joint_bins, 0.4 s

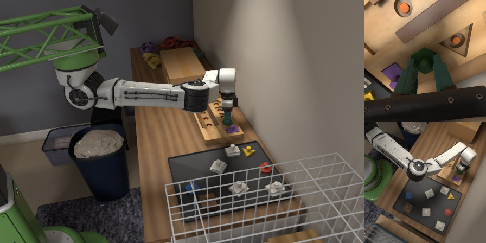R joints 38 83 -103 86 84 -76 92, 927 -18 58, 0 -1 -100, 66 75 0, 30. Torso joints 409. Base. Camera 213 -928 852, 38 73 -57, 86 -50 -7

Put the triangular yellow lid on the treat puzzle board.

130 132 132 132 131 123 128 82 128 128 128 128
